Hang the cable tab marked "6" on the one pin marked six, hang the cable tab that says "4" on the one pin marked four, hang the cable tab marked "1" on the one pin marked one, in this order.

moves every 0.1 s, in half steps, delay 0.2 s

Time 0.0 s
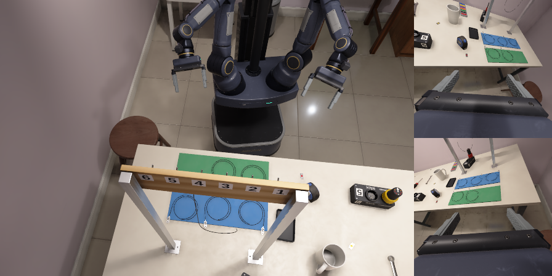C560 R477744448513557419402520498110e514708559 L602744431457560432410474534110e620701548

hold
R500496500 L500496500
R500490500e500490500 L500490500e500490500
R500482502e500480500 L500482502e500480500
R500474502e500470500 L500472502e500470500
R500466500e500464500 L500464500e500464500
R500454500e500458500 L500454500e500458500
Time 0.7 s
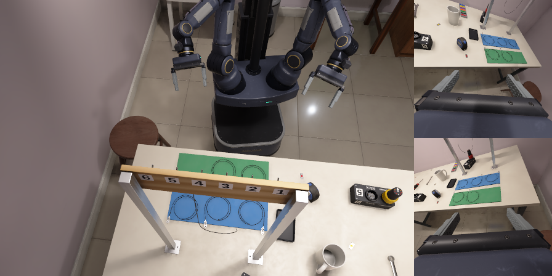C560 R477740448513557419402520498110e514704559 L602741431457560432410474534110e620698548

R500448500e500458500 L500450500e500458500
R500448502e502458500 L500448502e498458500
R500454500e500458500 L500454502e498458500
R500458500e500458500 L500460500e500460500
R500458500e500458500 L500458500e502458500
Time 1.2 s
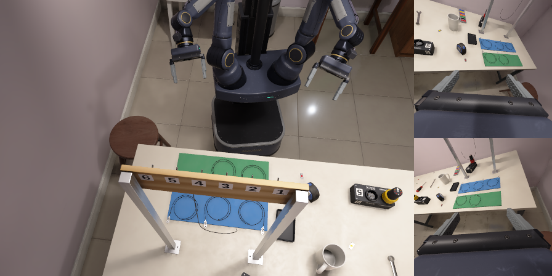C560 R477728448513557419402520498110e515693559 L602728431457560432410474535110e619686548

R500458502e500458500 L500458500e500458500
R500458500e500458500 L500456500e500458500
R500456500e500458500 L500456500e500458500
R500458500e500458500 L500460500e500458500
R500458502e500458500 L500458500e500458500
